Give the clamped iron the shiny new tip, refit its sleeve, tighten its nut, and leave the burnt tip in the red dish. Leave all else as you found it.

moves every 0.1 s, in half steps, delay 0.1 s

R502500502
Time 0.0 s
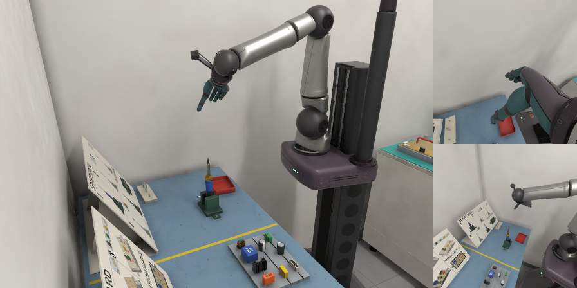C522 R488575532454586522526489596096t515488623i521606624m504606625r487607622l472604602e583509529

R502496502
R502490502e500490500
R500480502e500480500
R500468502e500466500
R500458502e500456500
R502446502e502448500
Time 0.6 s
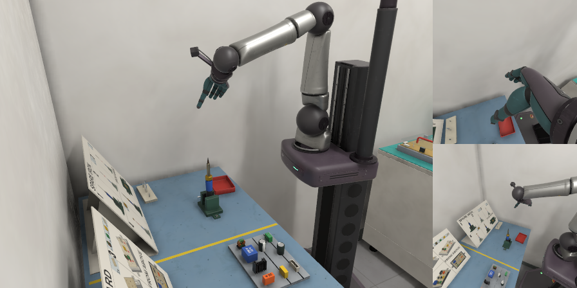C522 R488571532454586522526489596096t515488623i521606624m504606625r487607622l472604602e583506529

R502436502e502444502
R502432502e504444502
R502436502e502444502
R502440502e502444500
R502444502e500444500
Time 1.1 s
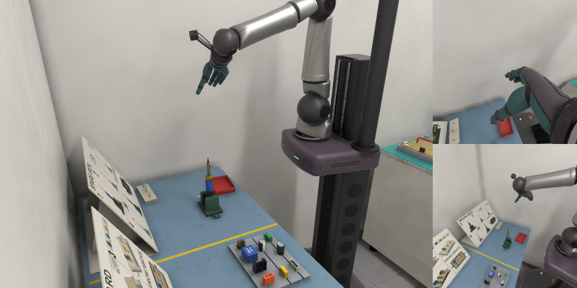C522 R488559532454586522526489596096t515488623i521606624m504606625r487607622l472604602e583496530

R502442502e500444500
R502442502e500444500
R502444502e500444500
R502444502e500444500
R500446502e500444500
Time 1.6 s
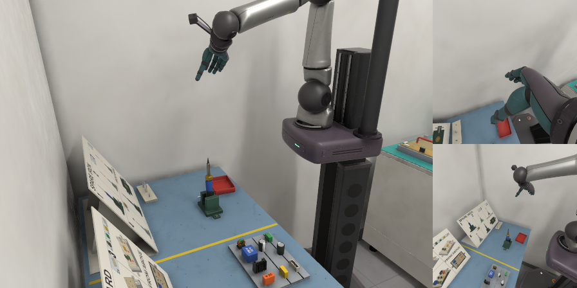C522 R488547532455586522526489596096t515488623i521606624m504606625r487607622l472604602e584484530

R500444502e500444500
R500444502e500444500
R502444502e500444500
R502442502e500444500
R502442502e500444500
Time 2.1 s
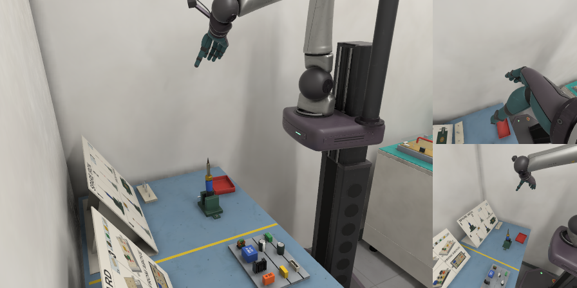C522 R488536532454586522526489596096t515488623i521606624m504606625r487607622l472604602e583473530

R502442502e500444500
R502444502e500444500
R502446502e500444500
R502446502e500444500
R502446504e500444500
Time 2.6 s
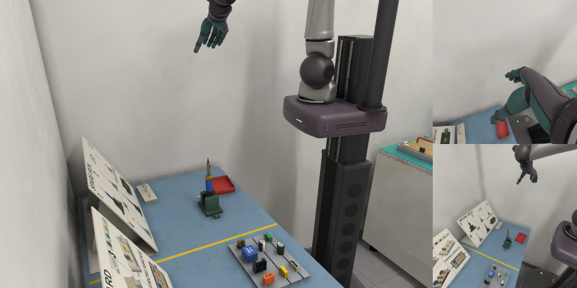C522 R488524532454586522526489596096t515488623i521606624m504606625r487607622l472604602e583461530

R502444504e500444500
R502442504e500444500
R502446502e500444500
R502454502e496444498
R502466502e496454498
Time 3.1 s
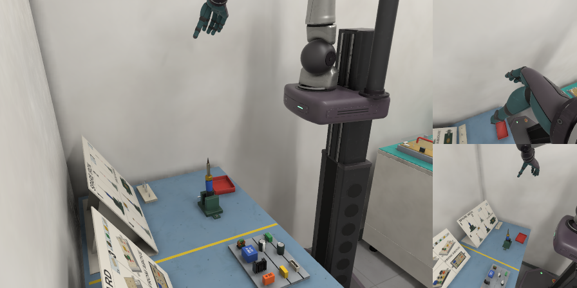C522 R488513532454586522526489596096t515488623i521606624m504606625r487607622l472604602e583450530

R500480502
hold
hold
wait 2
R502498504
R498504510504502502500
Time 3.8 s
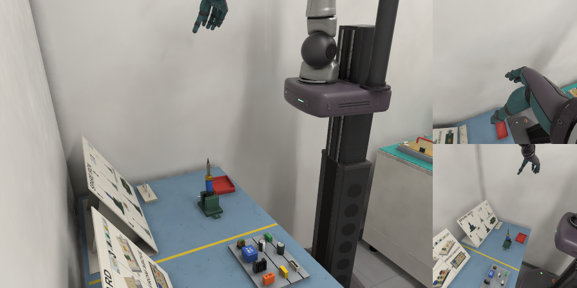C522 R488510532455586522526489596096t515488623i521606624m504606625r487607622l472604602e583444529

R489514522512502502500
R481526535522504505500
R470540549532504505500
R462552561540502507500
R455566568546498508500
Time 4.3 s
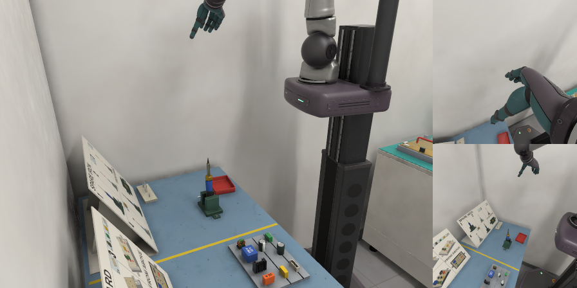C522 R484514538453582533528478593096t515488623i521606624m504606625r487607622l472604602e579445527

R451578572550492506500e403522462
R453594574550484504500e389530464
R455610570548476500500e379540470
R462628565542468496500e375552471
R472644555534460489500e373562479
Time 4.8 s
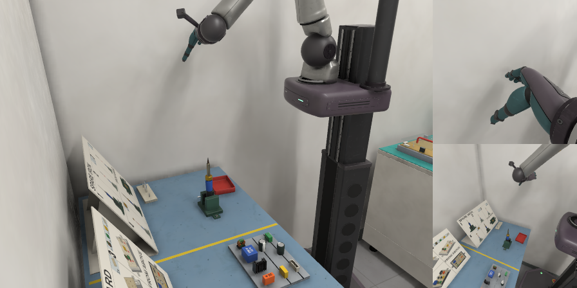C522 R474532554448566554521448583096t515488623i521606624m504606625r487607622l472604602e559449519

R485662537523454483500e374570487
R494680498511442472500e382576490
R500692436504428458500e396578486
R512694380498418446500e413576483
R529684353496418440500e429570481
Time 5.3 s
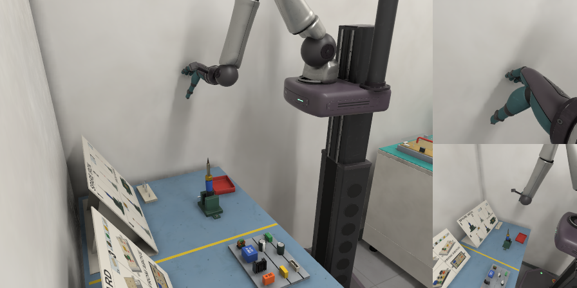C522 R470566553441569541480437575096t515488623i521606624m504606625r487607622l472604602e534463516

R549666356494424444500e441564482
R561640374494434450500e453556484
R562610398493446460500e462546489
R553580424493460470500e474532493
R536548451495474480500e486520497
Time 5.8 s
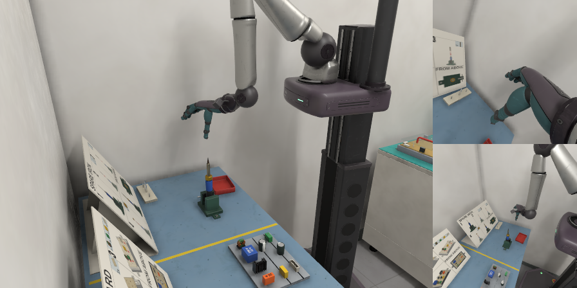C522 R480598526456589513428457555096t515488623i521606624m504606625r487607622l472604602e522476512

R521524477e494510500
hold
hold
hold
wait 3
R502496504
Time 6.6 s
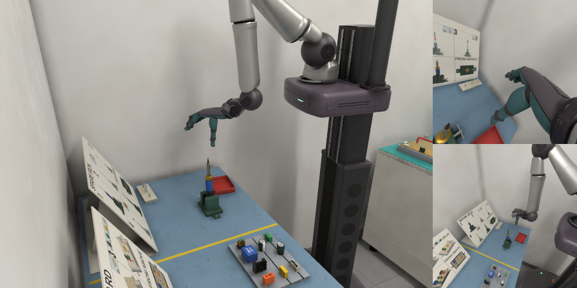C522 R483602521461592508421463549096t515488623i521606624m504606625r487607622l472604602e520479512

hold
hold
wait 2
B499505500
B496517500
B493534500
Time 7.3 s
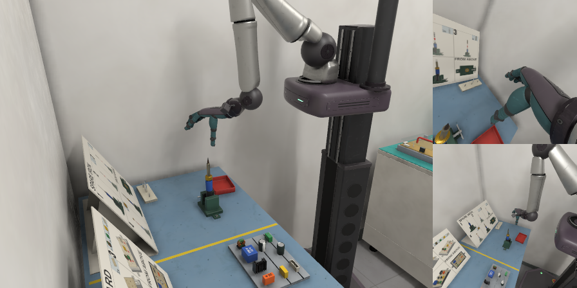C522 R483602521461592508421463549096t515488623i521606624m504606625r487607622l472604602e520479512

R506498494 B490547500
B489553500
B489550500
B492540500
B495524500
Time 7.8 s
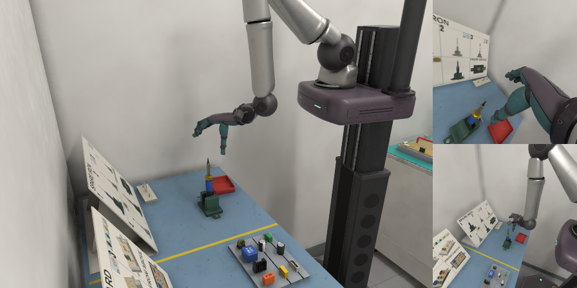C522 R493602500461592508421463549096t515488623i521606624m504606625r487607622l472604602e529479492

hold
hold
hold
hold
hold
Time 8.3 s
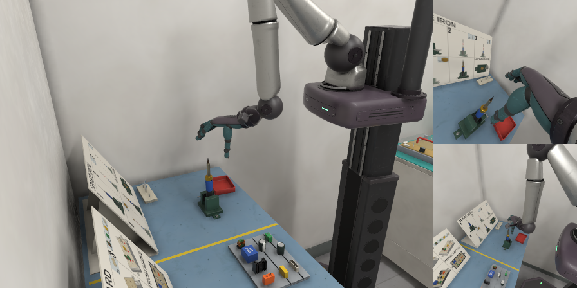C522 R495602496462592508421463549096t515488623i521606624m504606625r487607622l472604602e532479486

hold
hold
hold
R498510502496508494500t500504501i500496501m500495500r500495500l500497502
R494522502494516488500t500512501i500488501m500488500r500488500l500491505
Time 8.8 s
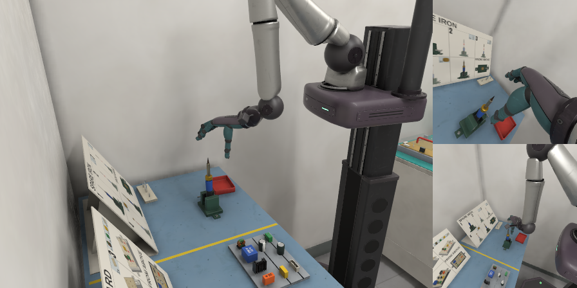C522 R495602495461592508421463549096t515488623i521606624m504606625r487607622l472604602e532479486

R492532502491524482500t500511501i500486501m500488500r500488500
R490536502491526480500t500513500i500488500m500488500r500488500l501491504
R490536502491526478500t500512500i500489500m500488500r500488500l501490503
R490536502491526478500t500512500i500489500m500488500r500488500l500490502
R492536502491526478500t500513500i500489500m500488500r500488500l500487501
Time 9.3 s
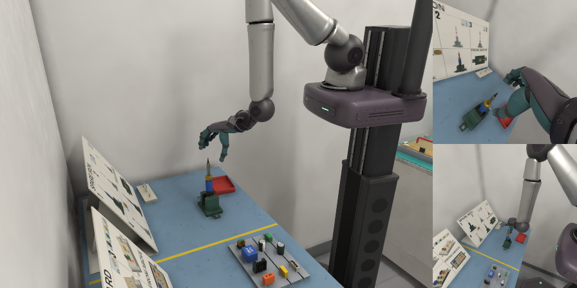C522 R494608495473596508426474562069t515505624i521588626m504589625r488589622l473592608e531479487

R492536502491526480500t500505500i500499500m500499500r500495500l500495500
R490536502489528480500t501518498i500492499m500496499r500496500l500495500
R490536502489528478500t500502500i500497500m500496500r500498500
R490536502489528476500t501512498i500491499m500494499
R492536502489526478500t499495500i500501500m500498500
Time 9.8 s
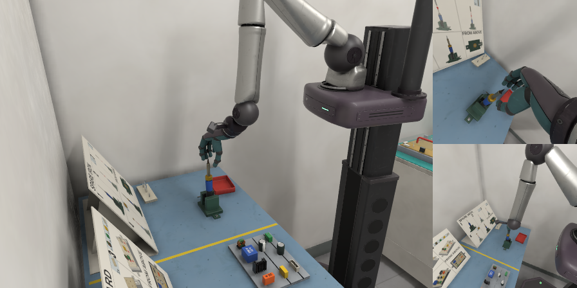C522 R492616495489599504437490577039t516523624i521576625m504579625r488578622l472580609e528482490

R494536502493520484500r500499500
R496538502t499493501
R498538500
R500538502
R502538502
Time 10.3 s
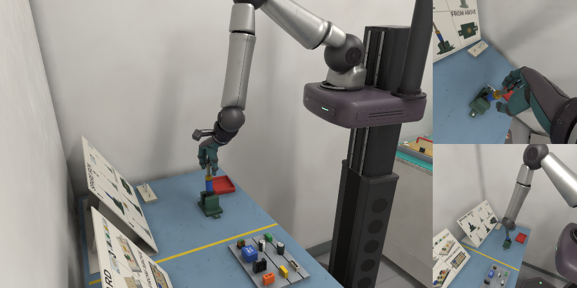C522 R491624495500600500446500584044t515518624i521576625m504576625r488577622l472579609e524488492

R502534502
R502524502
R502512502
hold
hold
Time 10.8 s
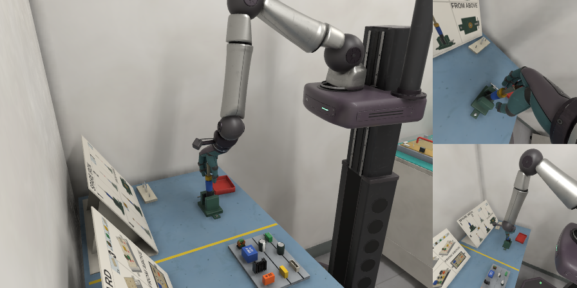C522 R491630495500600500446500584044t515517624i521576625m504576625r488577622l472579609e521493491

hold
R500500502t500512500i500489500m500489500r500488500l500488500
hold
Rt500512500i500488500m500489500r500487500l500489500
Rt500505500r500495500
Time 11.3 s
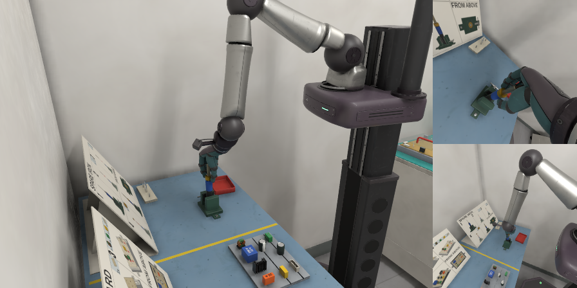C522 R491631495500600500446500584025t515527624i521567625m504567625r488566622l472568609e521494491

Rt501508498i500496499m500499500r500497500l500497500
Rt503522492i499489496m500497498
Rt505535483i499481492m500493496
Rt505535483i499479492
Rt505535483i499476491m501491497r500497500l500497500
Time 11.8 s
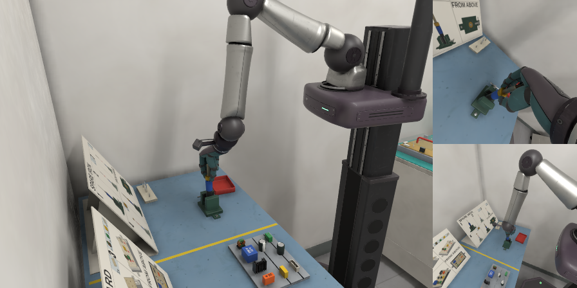C522 R491631495500600500446500584016t515534623i521566625m504562623r488562622l472565609e521494491

Ri499475490
hold
R498498504500496500500m500492497
R498498504500472500500
R498496506500446500500
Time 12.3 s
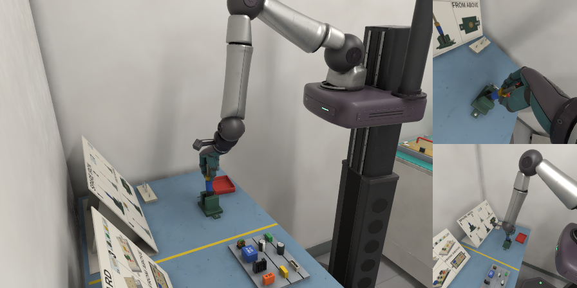C522 R491631495500600500445500584015t515533623i519566625m504561624r488559622l472562609e521494491

R498496506500426500500
R498498504500416500500i501476491m501494498e499490536
R496498502498414502500t501534482m501496498
R498498504498412502500t499534483
R498498504498412502500t496533484i499478492
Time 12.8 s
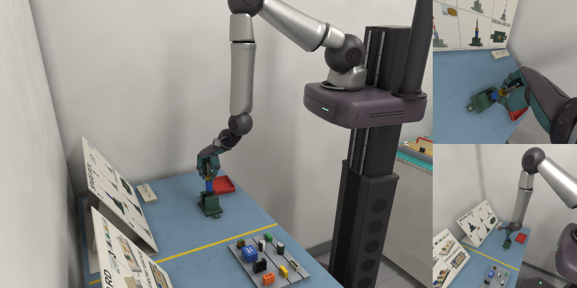C522 R491631495500600500411500546014t521533623i521565625m504560624r488559622l472562609e522492494

R496498502498412502500
R496498502500412502500t494532485
R496498502500412502500
R496498502500412502500
R496498504498416500500t500532485i499480493m501492498
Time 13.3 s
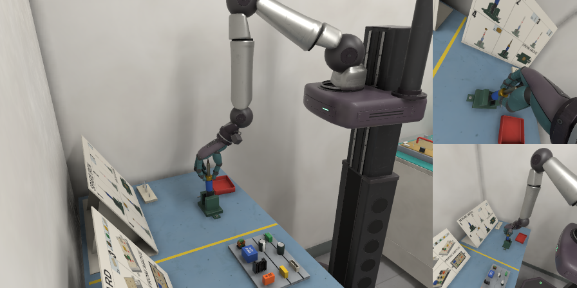C522 R491631495500600500401500487015t515533624i521564625m504563624r488559622l472562609e521492512

R496498506498438500500i499481493m501492497
Rt503531485i499482493
Rt503531486
Rt503530486i499482493
hold
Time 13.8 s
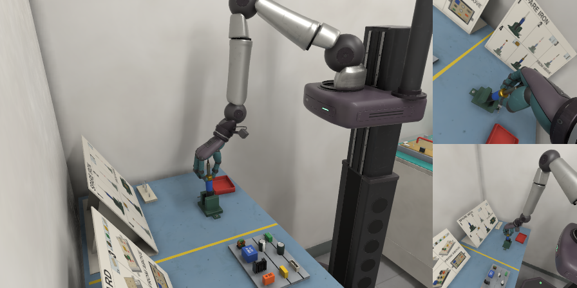C522 R491631495500600500411500455016t513532624i521563625m504563624r488559622l472562609e523493528

hold
R493498514t501516495i500491497m500496499
R493500526t500501500i499500500m500500501
R504500542t500498500i500502500m500502500r500502500l500502500
R520500549t498496500i499503500m500505500r500505500l500505500e514502547
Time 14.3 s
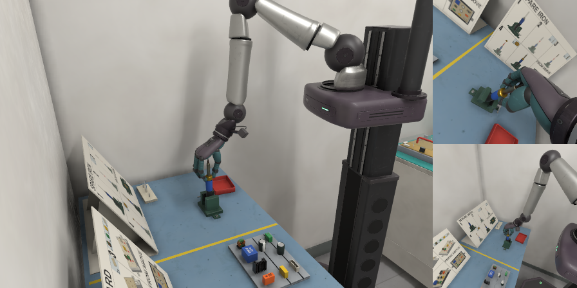C522 R491631496500600500411500455019t515531624i521566626m504563625r488559622l472562609e524493529

R542500514t500488500i500508499m500511500r500513500l500513500e505498514
R551500468500500500500t501488501i500508499l499514500e491498470
R555500428i500505499m500507501r500511500l500511500e479498429
R553500412l501505500e477500415
R527500429i501495500e484500437
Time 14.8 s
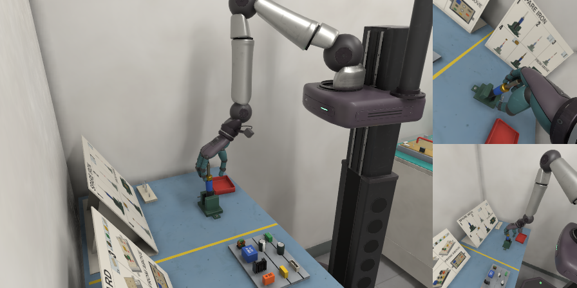C522 R496630495499600500410499456047t514519625i521581625m502582626r488574622l472577610e524493530

R489502466i500495500m502492498r501498499
R455500524m500498499r501493499
R441500574i500497500
R469498591r500499500
R503498576
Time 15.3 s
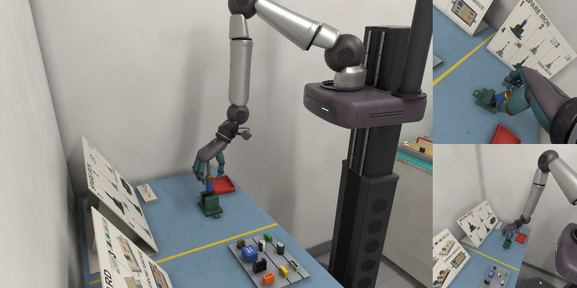C522 R492631494500600500411500455042t515518625i521576625m504575625r487575622l473578610e523493526

R533498519r500501500
R545498466
R551500426
R553500412i501491500
R527500431i501490500
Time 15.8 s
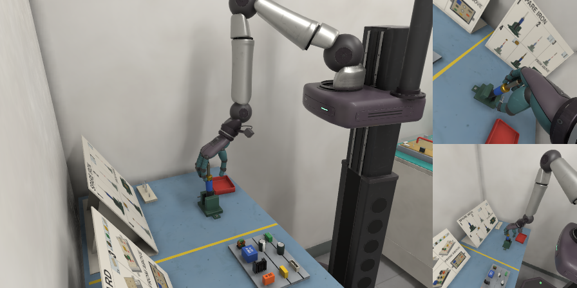C522 R496630495499600500410499456047t515518625i521579625m502582626r487576622l473578610e524493530

R489500466i500497500m502492499
R455500524i500501500r502492499
R441500572m500500501
R467500589m500501500r500499500
R503498574
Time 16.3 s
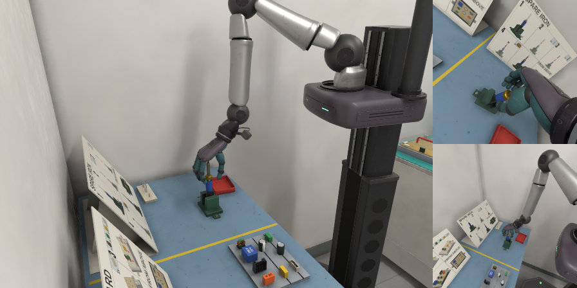C522 R492631494500600500411500455041t515518625i521575626m504575626r488575621l473578610e523493526

R533498519
R545498466
R551500426
R551500412i502491499e477500421
R525500431i501490499
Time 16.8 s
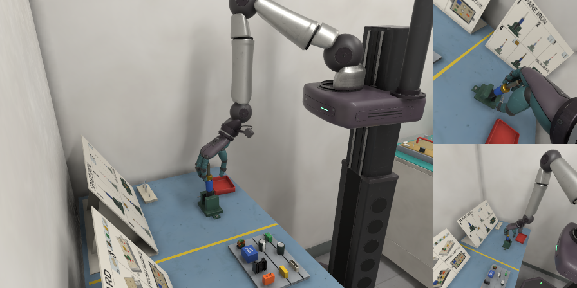C522 R496630495499600499410499456047t515518625i521578626m503583626r487575621l473578610e524493530

R489500466i500498500m500492499
R455500524i500501500m500498500r502493499
R441500572
R467498591
R503498574
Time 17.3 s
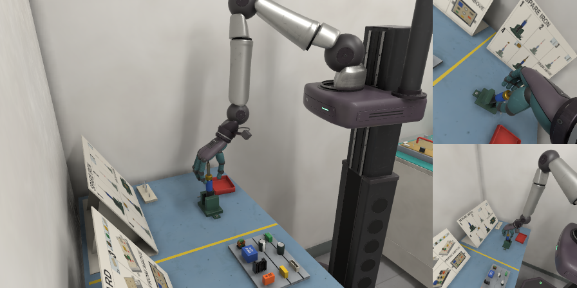C522 R492631494500600500411500455041t515518625i521575625m504575625r488575621l473578610e523493527

R533498519r499501500
R545498466
R551500426
R553500412i501491500
R527500431i501490500
